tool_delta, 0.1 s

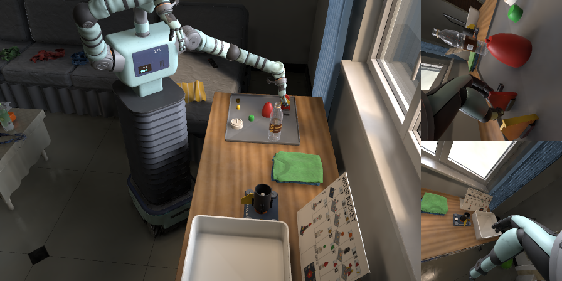R -146 599 1329, 0 100 0, 54 0 -84, 81, tips 13 -10 103, 18 89 104, 3 90 105. L 415 1189 1780, 41 91 -5, 12 0 99, 21, tips 12 -22 104, 17 -56 105, 3 -56 106. Base. Camera 1242, -1 63 77, 100 2 0

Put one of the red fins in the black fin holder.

R500500500 L502500504500500500499t500500500i500500500m500500500
